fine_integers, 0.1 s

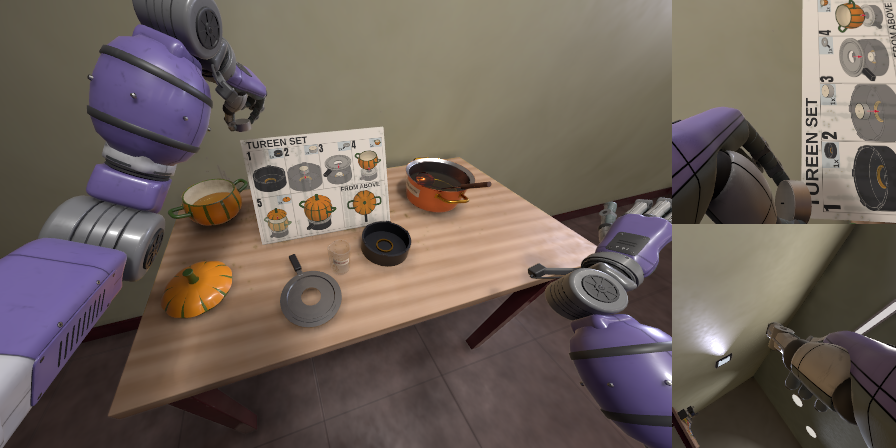R 515 -547 202, 30 -90 -33, 51 -15 85, 0, tips 64 96 79, 23 80 105, 4 84 111, -13 78 106. L 668 257 340, 30 48 -82, -86 51 -1, 20, tips 15 -21 124, 15 -69 125, 6 -45 63, -10 -43 55. Base. Head 5 43. Camera 173 7 507, 73 7 -68, 9 -100 0
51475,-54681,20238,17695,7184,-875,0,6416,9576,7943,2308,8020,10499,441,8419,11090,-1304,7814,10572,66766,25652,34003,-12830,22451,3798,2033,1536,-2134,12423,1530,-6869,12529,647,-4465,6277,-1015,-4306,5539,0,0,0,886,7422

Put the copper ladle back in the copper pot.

51473,-54685,20233,17691,7184,-874,0,6373,9623,7920,2309,8015,10505,438,8434,11094,-1305,7809,10578,66292,21400,30903,-11912,22951,3474,514,1592,-3337,12212,1629,-5692,12230,649,-4468,6271,-1012,-4267,5574,5,1,0,891,7420
